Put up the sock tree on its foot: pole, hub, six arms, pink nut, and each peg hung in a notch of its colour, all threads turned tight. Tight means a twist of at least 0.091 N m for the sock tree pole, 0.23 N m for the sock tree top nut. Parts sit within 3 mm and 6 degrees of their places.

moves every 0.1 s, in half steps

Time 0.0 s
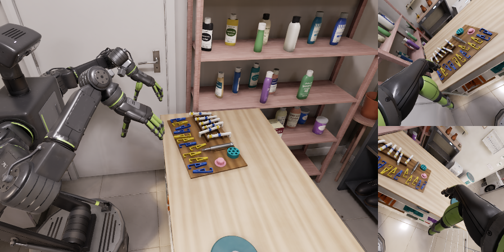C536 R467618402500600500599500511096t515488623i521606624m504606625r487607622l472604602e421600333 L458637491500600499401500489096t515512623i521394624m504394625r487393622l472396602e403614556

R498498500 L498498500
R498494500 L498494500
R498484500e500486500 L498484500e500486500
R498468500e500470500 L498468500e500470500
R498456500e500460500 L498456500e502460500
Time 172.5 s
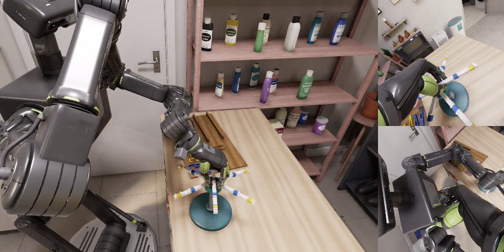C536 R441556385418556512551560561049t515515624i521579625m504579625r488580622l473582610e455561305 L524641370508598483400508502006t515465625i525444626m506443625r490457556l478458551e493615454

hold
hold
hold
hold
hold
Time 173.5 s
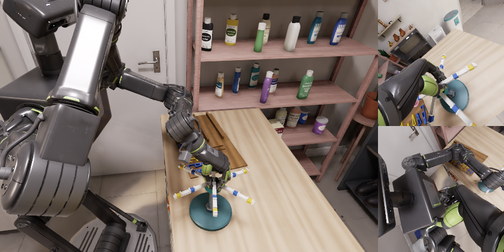C536 R441556385418556512551560561049t515515624i521579625m504579625r488580622l473582610e455561305 L524642369501599488400502505006t515465625i523444626m507443625r490457556l478458551e493613452

L498506502
L498506502
L498506502
L498506502
L498506502
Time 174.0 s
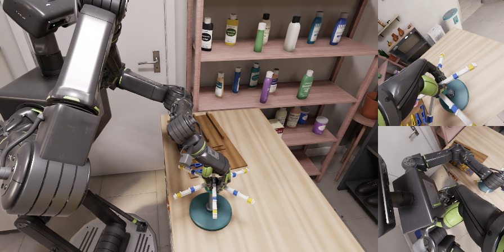C536 R441556385418556512551560561049t515515624i521579625m504579625r488580622l473582610e455560305 L524644369500599489400501506006t515465625i523444626m507443625r490457556l478458551e493614452

L498506502
hold
L496502503
hold
hold
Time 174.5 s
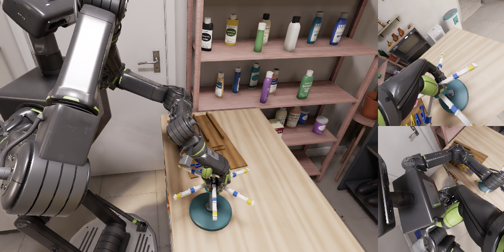C536 R441556385418556512551560561049t515515624i521579625m504579625r488580622l473582610e455561305 L524645369501599489400501506006t515465625i523444626m507443624r490457556l478458551e493615452

L498498502
hold
hold
hold
hold
Lt502489497i499506498m499504499
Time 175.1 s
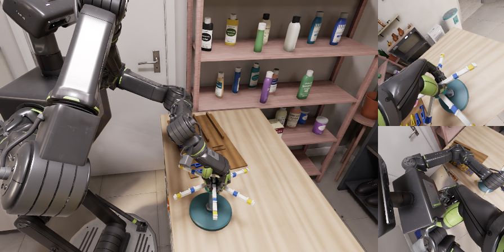C536 R441556385418556512551560561049t515515624i521579625m504579625r488580622l473582610e455561305 L524645369500599489400501506006t515465625i523444626m507444624r490457556l478458551e493615452

L496500503t501500500i500501500m500501500
L496502503t500502500i500498500m500498500
Lt500504500i500496500m500496500
Lt500509499i500488499m500489500r500501502l500501501
Lt500518499i500481499m500477500r500500504l500500503
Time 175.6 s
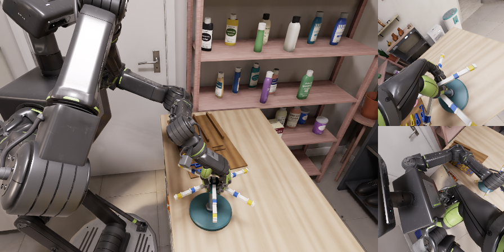C536 R441556385418556512551560561049t515515624i521579625m504579625r488580622l473582610e455561305 L524645369500599489400501506020t515472625i523436626m506438624r490458557l478459552e493615452

Lt500514499m500475500r500501504l500501504
Lt500508500i500491500m500478500r500502507
Lt499504500m499486500l501503504
Ll501502503
Lt498504501m499497501r500500502l501501503
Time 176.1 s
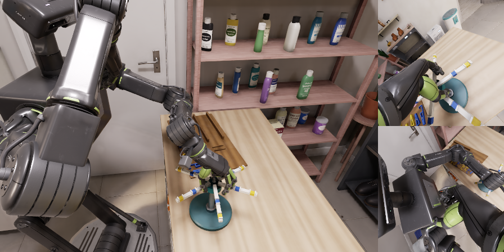C536 R441556384418556512551560561049t515515624i521579625m504579625r488580622l473582610e455560305 L524645369500599489400501506047t517480624i523423625m506414624r490460565l479461558e493615452

L499498506m499500502
L499490506t497505501m499502502r500500501l500500502
L499474506m499503501
L502458520t496504500m499504501
L509448545498496502500m500505500
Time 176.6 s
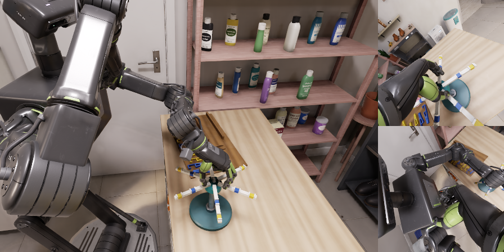C536 R441556385418556512551560561049t515515624i521579625m504579625r488580622l473582610e455560305 L524641371500599489400501506049t514485625i523423625m506417626r490460566l478461560e493613453

L516452572497494507500t500499500m500506500e515472558
L522468592496492513500t502497500e515468579
L526486601497490517500m501503500e506484584
L526500603498492519500e497502578
L524510601499492516500e490510575
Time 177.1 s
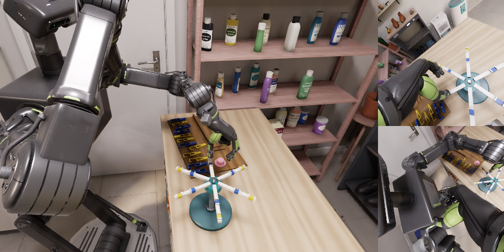C536 R441556385418556512551560561049t515515624i521579625m504579625r488580622l473582610e455561305 L531635398488598486401487497044t515483625i523423625m507424626r490460566l478461560e495609473

L521520600500492512500e485512578
L521530596503494507500
L520540592506494501500
L517552586507496495500
L516560580510496488500
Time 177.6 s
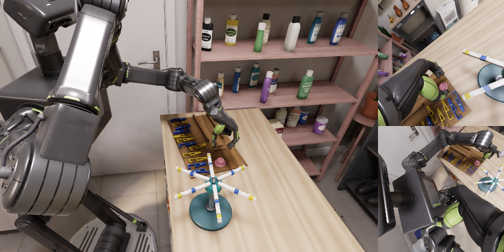C536 R441556385418556512551560561049t515515624i521579625m504579625r488580622l473582610e455561305 L537646423487599489401486491044t515482625i523423625m507424626r490460566l478461560e489613493

L512570571511498484500
L510578561511498482500
L508584549511498486500
L505584534510500490500
L502574520505500493500
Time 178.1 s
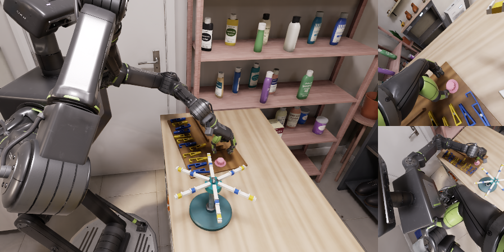C536 R441556385418556512551560561049t515515624i521579625m504579625r488580622l473582610e455561305 L541669437499600499401499490044t515482625i523423625m507424626r490460566l478461560e481622504

L500552508
L498530502502500500500
hold
L498500500
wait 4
L500496498
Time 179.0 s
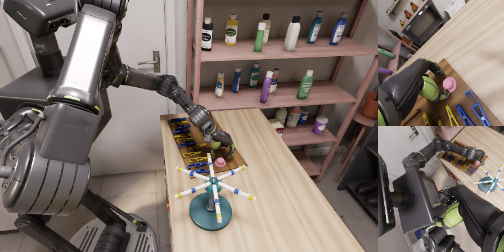C536 R441556385418556512551560561049t515515624i521579625m504579625r488580622l473582610e455561305 L541675438500600500401500490044t515482625i523423625m507424626r490460566l478461560e479625504

hold
hold
hold
L496506499500500498500
L493514497
L495518497
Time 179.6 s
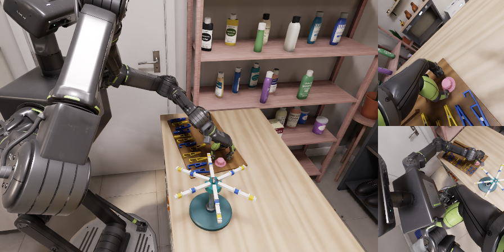C536 R441556385418556512551560561049t515515624i521579625m504579625r488580622l473582610e455561305 L541676437501600499401501490044t515482625i523423625m507424626r490460566l478461560e478626504

L498518498
L498518500
L498514500
L498506500
hold
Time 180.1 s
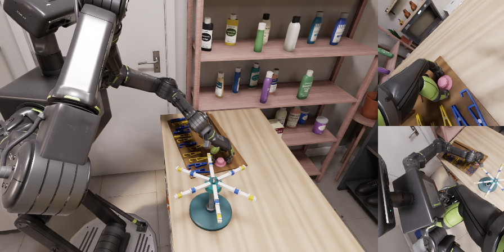C536 R441556385418556512551560561049t515515624i521579625m504579625r488580622l473582610e455561305 L540681437501600499401501490044t515482625i523423625m507424626r490460566l478461560e478628503

hold
Lt500495500i500505500m500506500
hold
Lt500495500i500505500m500506500
Lt500495500i500505500m500506500
Lt500495500i500505500m500506500
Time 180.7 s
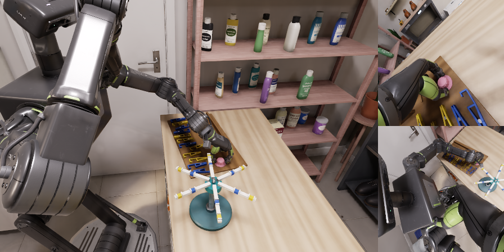C536 R441556385418556512551560561049t515515624i521579625m504579625r488580622l473582610e455561305 L540681437501600499401501490032t515477625i523429626m507431626r490460566l478461560e478628503

Lt500494500i500505500m500506500
Lt500499499i500505500m500501499
Lt500496499i500501500m499503499
Lt501489498i500503499m499506498r500500499l501500499
Lt501482496i499505498m499508497r500500497l501500497
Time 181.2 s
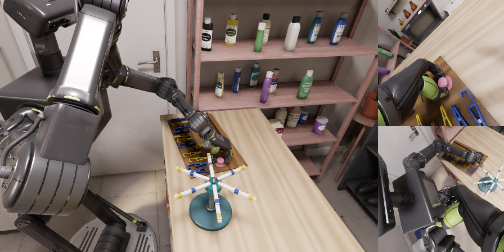C536 R441556385418556512551560561049t515515624i521579625m504579625r488580622l473582610e455561305 L540681437501600499401501490028t515476625i523433626m506433626r490460566l478461560e478628503

L498496500t501484496
L498482500t501486496i499506498r500500497
L498464500r500500497l501499497
L498444498
L497424494r500500497
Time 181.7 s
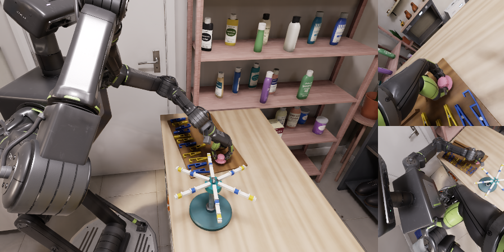C536 R441556385418556512551561561049t515515624i521579625m504579625r488580622l473582610e455561305 L540674437501600499401501490026t515474624i523433625m506434626r490460561l479460555e479626504

L493410485r500499497l500500498e522464496
L491404475e528462486
L488408460498502500500t500486497r500499497l500500498e531466472
L483414446i499507499l500499498
L481422436r500499498
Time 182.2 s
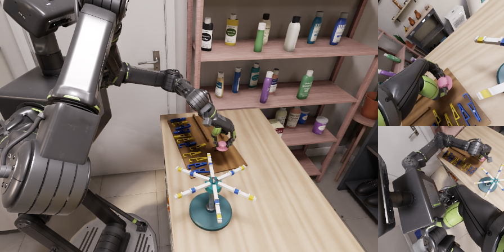C536 R441556385418556512551561561049t515515624i521579625m504579625r488580622l473582610e455560305 L539652430501600498400501490026t515474624i523433625m506434626r490459558l479460553e486617498

L480432427
L478440419500502500500
L475450415r499499499l500499499
L475460411500502500500e524474416
L474468407e520470413
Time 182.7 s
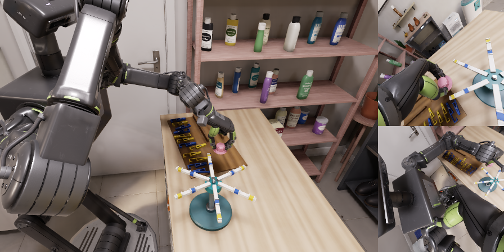C536 R441556385418556512551560561049t515515624i521579625m504579625r488580622l473582610e455560305 L532635406501600499400501492026t515475625i523434626m506434626r490458556l478458551e494610477

L473474405500502500500e516456415
L473484405e513440420
L475498413t501484496r500499500e507438431
L477512425i499507498m500508498e500452439
L487522452t502482495i499508497m500509497e498474458
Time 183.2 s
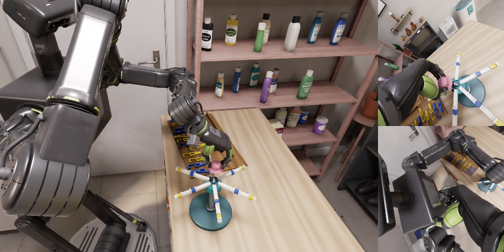C536 R441556384418556512551560561049t515515624i521579625m504579625r488580622l473582610e455560305 L525633380501600500400501493026t514475625i523434626m506434626r490457556l478458551e497596456

L494526479t502481495
L495516497
hold
hold
L498498502
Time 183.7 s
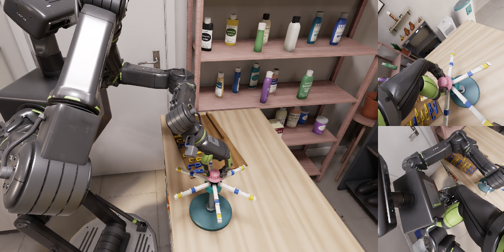C536 R441556385418556512551560561049t515515624i521579625m504579625r488580622l473582610e455561305 L524637378501600499400501493026t515474624i523434625m506434626r490457556l478458551e497597454

hold
L498504502504500497500
L498510502506500497500
L498514502506500497500
L498512502
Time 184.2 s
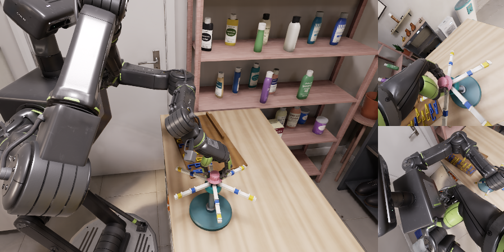C536 R441556385418556512551560561049t515515624i521579625m504579625r488580622l473582610e455561305 L525639378503600502400503493026t515474624i523434625m506434626r490457556l478458551e496597453

L498510502
L498508502
L499508504t502483496i499508498
Lt502481495i499509498m500510496
hold
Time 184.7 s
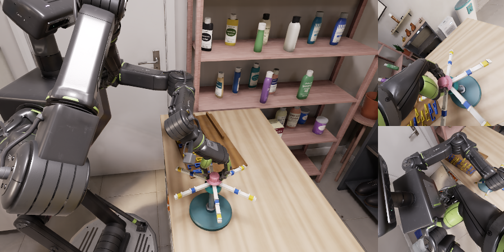C536 R440556385418556512551560561049t515515624i521579625m504579625r488580622l473582610e455561305 L524640377503600502400503493026t515474624i524433625m506434626r490457556l478458551e496598452

hold
L499506504500532500500
L501504504498564502500
L501502504496586503500e505504580
L498500502494598501500
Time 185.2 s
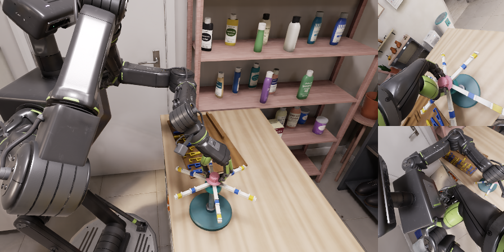C536 R441556385418556512551560561049t515515624i521579625m504579625r488580622l473582610e455561305 L525640377501600501406501533025t515474625i524434625m506434625r490457556l478458551e497598463

L498500502496602501500
L496498501500600500500m501508497e498490551
L496498499500592498500e501462528
L498496498498584500500e500474512
L498496498498580500500
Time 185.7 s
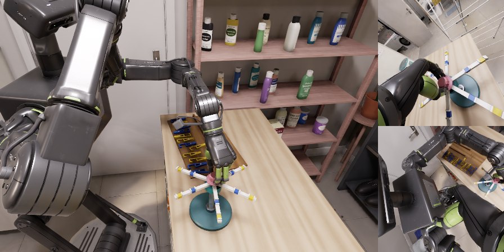C536 R441556385418556512551560561049t515515624i521579625m504579625r488580622l473582610e455561305 L525640377501600500459500591025t515474625i524434625m507434625r490457556l478458551e497594474

L498496498498580500500
L496496501500584500500
L498496500500590500500
L498496500498594498500
L496496501498590498500
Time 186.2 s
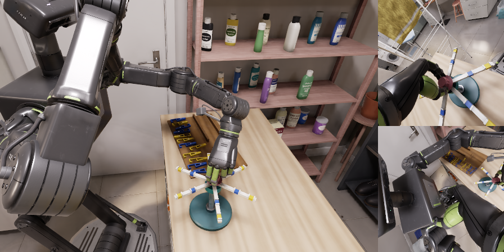C536 R441556385418556512551560561049t515515624i521579625m504579625r488580622l473582610e455560305 L525640377500600500545500589026t516475625i524434625m507434625r490457556l478458551e497599460

L496498501500580500500e483466391
L496496501500552500500
L496496501500520498500
hold
Lt499481495m499507498
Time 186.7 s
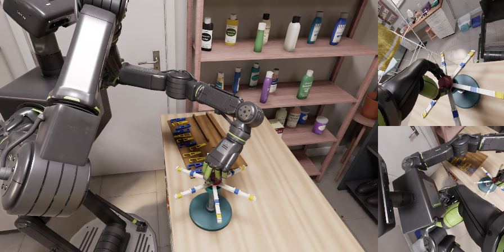C536 R441556385418556512551560561049t515515624i521579625m504579625r488580622l473582610e455560305 L525640377500600499576501565026t516475625i524434625m507435625r490457556l478458551e495595445

Lt499483495i498508498
L496496503502500498500t499492498i499504499m500503499
L496496503504500497500t500501500i500499500m501500500
Lt501502500i501497500m501497500
L496498503502498500500t500504500i500495500m500495500
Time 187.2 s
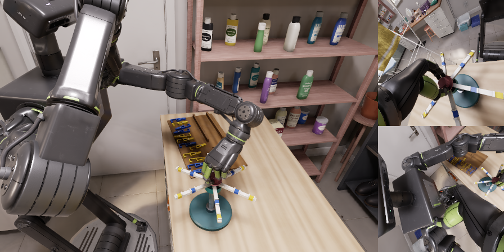C536 R441556385418556512551560561049t515515624i521579625m504579625r488580622l473582610e455560305 L524640377501600501576499565029t516477625i524432625m507434626r490457556l478458551e495594445

L499498504500478500500t499505500i500493500m500492500r500501502l500501501
L499498504500448498500t499504499i500495500r500500504l501502505e516508574
L499498506500424498500t499501499i500498500r500501504l500502504
L497498505498410498500t499499500m499499500r500502506l500500505
L496496503498408498500r500502505l500501504e504474585
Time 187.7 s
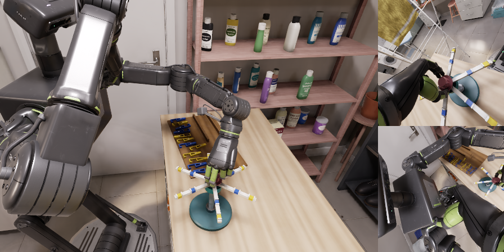C536 R441556385418556512551560561049t515515624i521579625m504579625r488580622l473582610e455561305 L525640377501600502533498594040t515481624i524426625m507426626r490458561l478460555e498596464

L496496501498414500500r500500503l501501504
L498498500498420500500r500500502
L498498500498426498500r500500502
L498496500498428498500
L496498503498426500500l500500501e500494498
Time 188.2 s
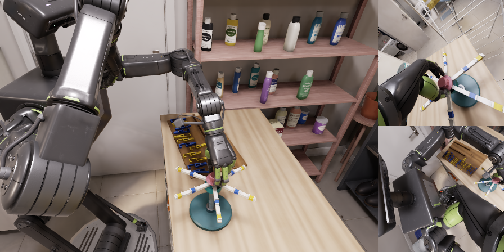C536 R441556385418556512551560561049t515515624i521579625m504579625r488580622l473582610e455561305 L524640377502600501460500592039t515480625i524427625m506426626r490459565l479461559e497584474

L498498502498420500500e503518483
L498498502498412500500
L498496500498404500500
L498498502500398500500
L500496502500394498500e495494409
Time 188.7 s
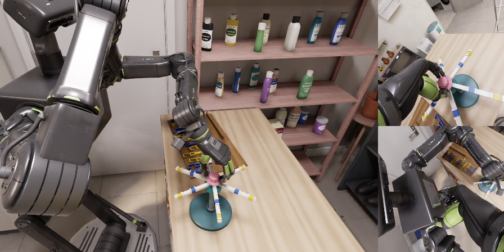C536 R441556385418556512551560561049t515515624i521579625m504579625r488580622l473582610e455560305 L524640378501600499405501530039t515480625i524427625m506426626r490459566l478461560e498585463

L498496500500394498500
L496498503500394500500
L496498503500394502500e476512397
L496498503500404502500
L496498503502418500500
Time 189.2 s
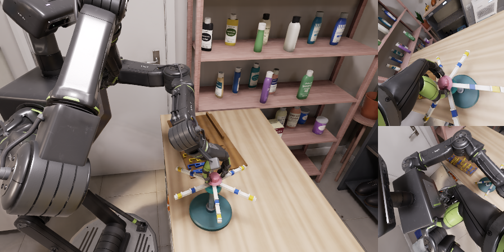C536 R441556385418556512551560561049t515515624i521579625m504579625r488580622l473582610e455560305 L525640377502600499417501444039t515480625i524427625m506426626r490459566l478461560e493587439

L497500505502446500500
hold
L497498505
L497498505500500500500
Lt500497500i500502500m500503500
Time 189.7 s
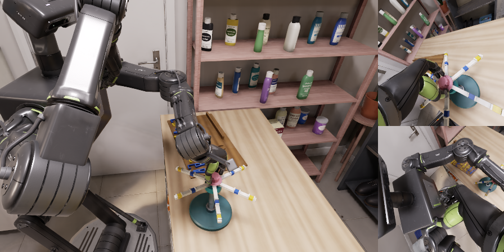C536 R441556385418556512551560561049t515515624i521579625m504579625r488580622l473582610e455560305 L524640378502600500439501421039t515480625i524427625m506426626r490459566l478461560e490589432

L498498500498500500500t500494500i500505500m500506500
L498500502498502502500
L499500504498502502500t500495500i500505500m500506500
L499498504498502500500t500499500i500505500m500506500
Li500499500m500506500
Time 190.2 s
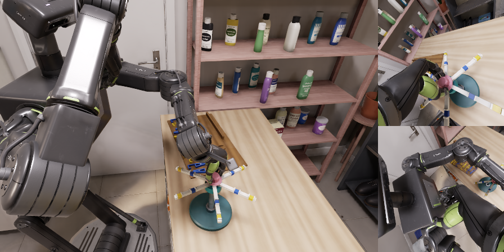C536 R441556385418556512551560561049t515515624i521579625m504579625r488580622l473582610e455560305 L525640378501600499438500421028t515476625i524432626m506433626r490459566l478461560e491589433

L498498502500502500500t500494498i500502499m500502498
L498500500500522500500t501486497i499504499m500504498r500500498l501499498
L498498500500552500500t501485497i499506499r500500497
L498496502500580498500t500488497m500505498l501499497e525482566
L501498504498598498500t500488497m500507497r500500497l501500497
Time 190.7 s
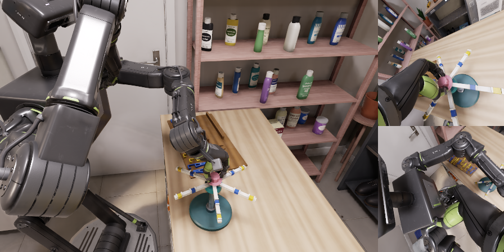C536 R440556384418556512551560561049t515515624i521579625m504579625r488580622l473582610e455560305 L524640377501600500414500449026t516474624i524432626m506433626r490459563l479460558e494587442

L501498504498604500500i499507498r500500497e522486592
L500498502500606500500t500486496l500500498
L498496500500608498500t500484496i499507498m500507498r500500497l500500498e509500590
L498496500500606500500t500482495i499508498l500500498
L500498500498582500500m500508497r500499497l500499498
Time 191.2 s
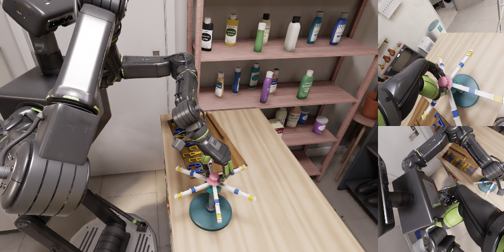C536 R441556385418556512551560561049t515515624i521579625m504579625r488580622l473582610e455560305 L524640378500600500411500546026t516474624i524432625m506434625r490459559l479460554e498586467

L500496500498550498500r500499497l500499498e499504535
L498496500498534498500l500499498
L498496500500528500500e498490513
L500496500500526500500r500499499l500499499e498484511
L498496500500528500500e499484504
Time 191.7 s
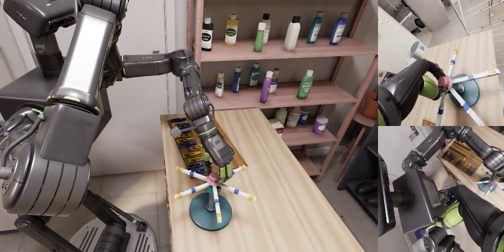C536 R441556385418556512551560561049t515515624i521579625m504579625r488580622l473582610e455561305 L525640378501600500434501575026t516474624i524433625m506434625r490458557l478459551e497585473

L498496500498528500500e498480502
L498496500498530500500
L498496500500546500500e501510504
L498498498500562500500
L498498500500570500500
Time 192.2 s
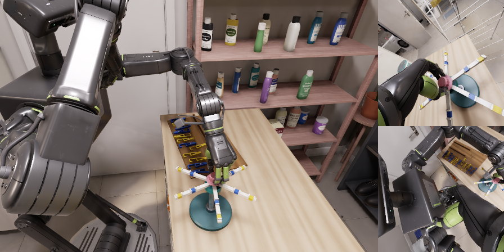C536 R441556385418556512551560561049t515515624i521579625m504579625r488580622l473582610e455560305 L525640378500600500462500593026t516474624i524433625m506434625r490458556l478458551e497585474

L496498501500576500500
L496498501500580500500
L496498501500582498500
L496498501500588498500
L498498502500592500500e490502394
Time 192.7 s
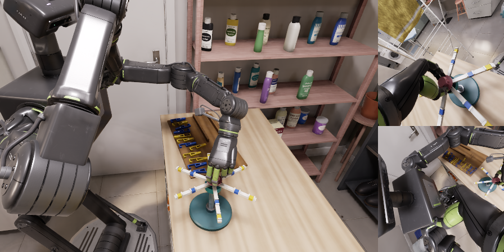C536 R441556385418556512551560561049t515515624i521579625m504579625r488580622l473582610e455560305 L525640377500600500542500591025t516474624i524433625m506434625r490458556l478458551e498595462

L498498502500582500500
L498498500500568498500
L496498503500548498500
L496498503502522498500t498483495r499499499
L496498503502506500500
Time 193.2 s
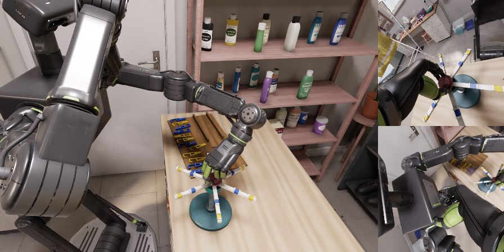C536 R441556385418556512551560561049t515515624i521579625m504579625r488580622l473582610e455560305 L525640377499600499582501557025t517474624i524433625m506434625r490458556l478458551e493593439

hold
hold
L496498503502500498500
hold
hold
Lt499491498i499504499m500503499
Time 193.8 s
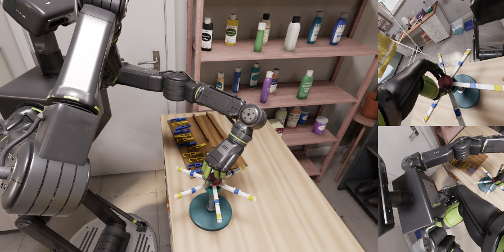C536 R441556385418556512551560561049t515515624i521579625m504579625r488580622l473582610e455560305 L525640377499600500582501557025t516474624i524433625m506434625r489457556l478458551e493593438

L494498503t500499500i500501500m500501500
Lt500502500i500498500m500498500
L496498503502494498500t500504500i500496500m500496500
L498500502502472498500t499505500i500493500m500492500r500501502l500501501
L499500504500448500500i500495500r501503503l500500503e523508585
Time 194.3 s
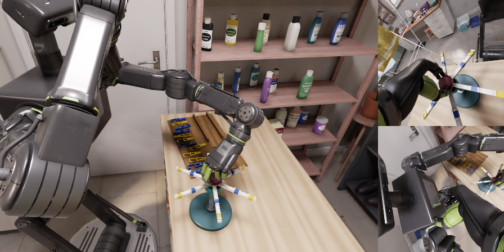C536 R441556384418556512551560561049t515515624i521579625m504579625r488580622l473582610e455560304 L525641377500600500573499568037t516480625i524427625m506428625r490458557l478459552e495594444

L497498507500428500500i500498500m500496500r500502506l500501503
L497496507500414500500t499500500r500501504l501502506
L497496505498410500500
L498496500498412500500r500500502l500500503e502468573
L498496500500416500500r500500502l500500502
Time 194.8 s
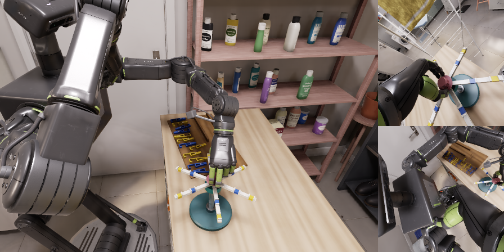C536 R441556385418556512551560561049t515515624i521579625m504579625r488580622l473582610e455560305 L525640378500600500502500600039t515480625i524426625m506426625r490460562l478460558e498591470

L498496500500424500500r500500502
L498496500498430500500r500500502l501500501e494442513
L498496500498432500500r500500502l501500501e494448501
L496498503498430500500r500500502e499486494
L496500503500426500500r500500502e504522487
